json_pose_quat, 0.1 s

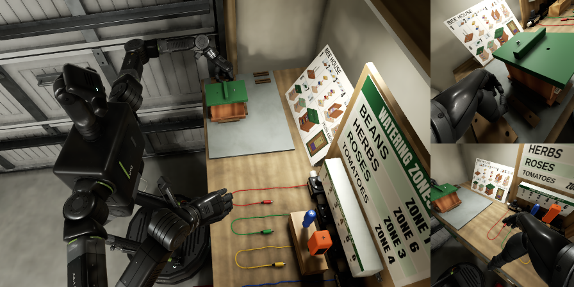R 366 -164 258, -19 46 -87, 92 39 0, 96, tips 15 -12 123, 21 106 124, 4 106 125, -13 107 122, -28 104 102. L 374 517 79, 2 -29 -96, -95 28 -10, 0, tips 18 -34 106, 19 -55 107, 6 -43 71, -10 -41 63, -21 -39 57. Base. Camera 486 -492 1015, -12 57 -81, 99 7 -9
{"right": {"position": [0.366, -0.164, 0.258], "rotation": [0.215, -0.533, -0.806, -0.144], "gripper": 0.096, "thumb": [0.015, -0.012, 0.123], "index": [0.021, 0.106, 0.124], "middle": [0.004, 0.106, 0.125], "ring": [-0.013, 0.107, 0.122], "little": [-0.028, 0.104, 0.102]}, "left": {"position": [0.374, 0.517, 0.079], "rotation": [0.077, 0.588, -0.796, 0.123], "gripper": 0.000, "thumb": [0.018, -0.034, 0.106], "index": [0.019, -0.055, 0.107], "middle": [0.006, -0.043, 0.071], "ring": [-0.010, -0.041, 0.063], "little": [-0.021, -0.039, 0.057]}, "base": [0.000, 0.000, 0.000]}

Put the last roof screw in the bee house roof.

{"left": {"position": [0.373, 0.518, 0.130], "rotation": [0.028, 0.557, -0.826, 0.086], "middle": [0.006, -0.043, 0.072]}}
